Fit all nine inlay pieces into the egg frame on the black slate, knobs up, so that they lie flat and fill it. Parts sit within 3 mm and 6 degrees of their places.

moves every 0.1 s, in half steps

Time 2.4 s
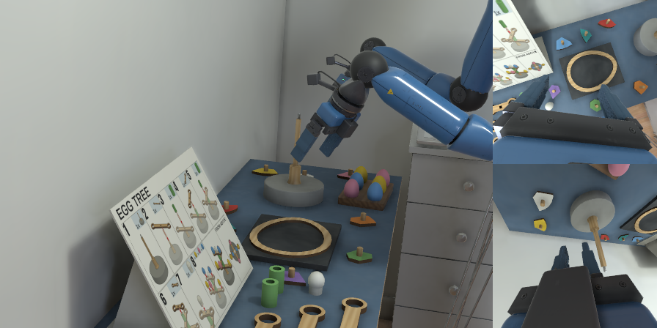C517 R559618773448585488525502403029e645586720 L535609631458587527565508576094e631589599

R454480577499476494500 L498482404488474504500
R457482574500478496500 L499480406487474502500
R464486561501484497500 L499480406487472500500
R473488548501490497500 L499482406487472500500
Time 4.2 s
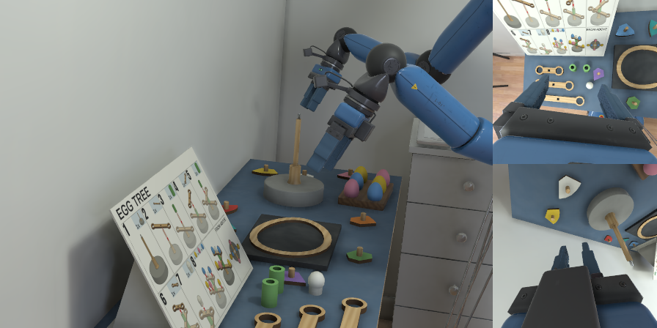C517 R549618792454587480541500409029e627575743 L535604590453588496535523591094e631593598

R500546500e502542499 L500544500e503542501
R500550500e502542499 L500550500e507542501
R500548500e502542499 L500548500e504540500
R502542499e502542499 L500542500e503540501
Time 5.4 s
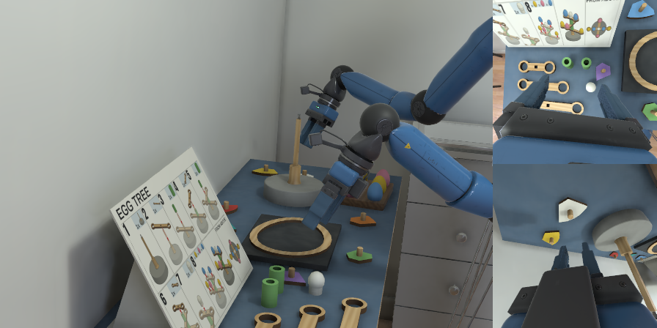C517 R549645792455587480541500409029e627602743 L535631590453588496535523591094e632620598

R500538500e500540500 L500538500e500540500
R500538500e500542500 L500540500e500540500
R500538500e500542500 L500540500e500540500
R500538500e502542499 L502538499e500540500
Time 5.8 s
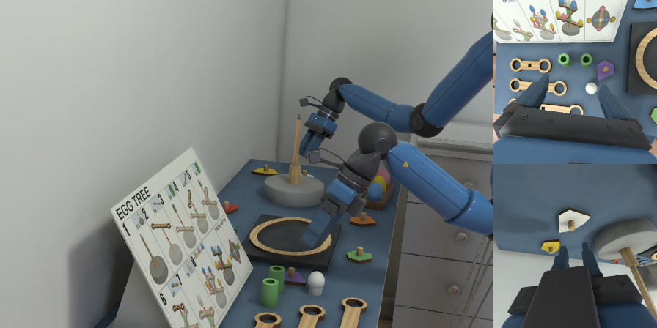C517 R549654792455587480541500409029e627612743 L535641590453588496535523591094e632629598

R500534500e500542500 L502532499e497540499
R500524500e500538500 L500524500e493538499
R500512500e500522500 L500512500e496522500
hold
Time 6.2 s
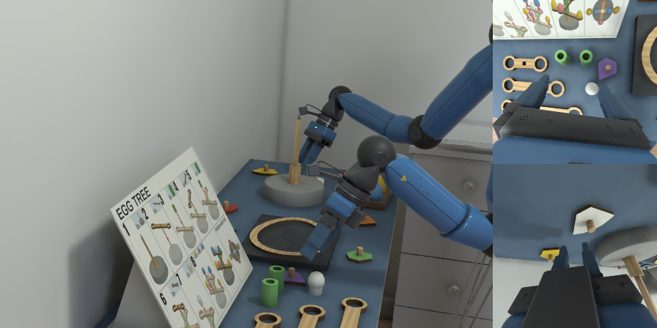C517 R548661792455587480541500409029e627619743 L535647590453588496535523591094e631637598

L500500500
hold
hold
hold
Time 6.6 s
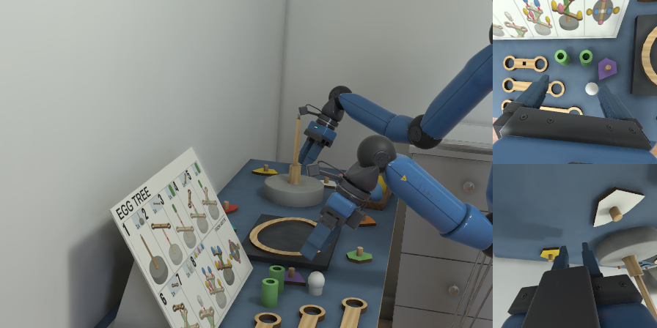C517 R549661792455587480541500409029e627619743 L535647590453588496535523591094e631636598

R508500494
R517502485502500499500
R530504476503500496500
R540502468504500494500
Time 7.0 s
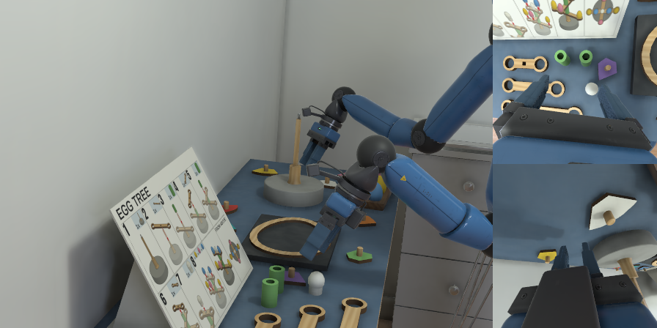C517 R552661789456588481541501409029e629622740 L535647590453588496535523591094e631636598

R540502468503500492500
R535504471
R524504481501500497500
R515502490501500497500
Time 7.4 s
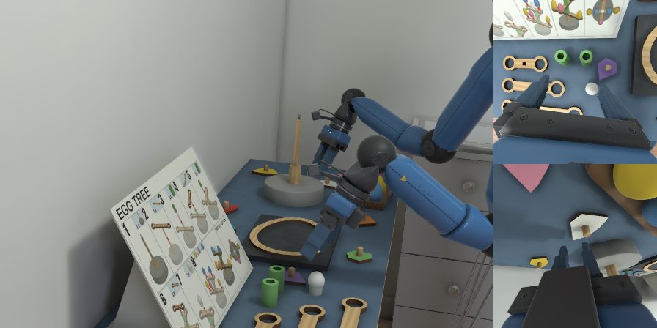C517 R559662783459589482541500409029e634626734 L535647590453588496535522591094e631636598

R506500495
hold
hold
hold
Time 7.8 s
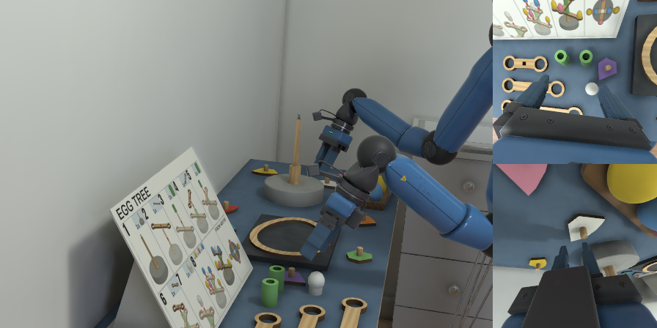C517 R560662782460590482541500409029e635627733 L535647590453588496535523591094e631636598

R502500499503492501500
R503498496508480503500
R504498495518464504500
R504498495525448505500
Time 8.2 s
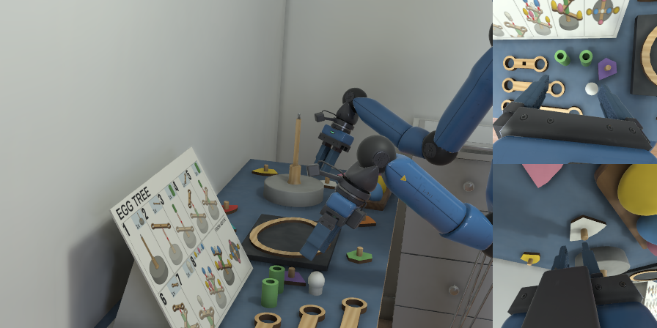C517 R561662782461590483555508417029e635627733 L535647590453588496535523591094e631636598

R504498495530436507500
R505498497535432507500
R505500497537430506500
R505500497537430506500
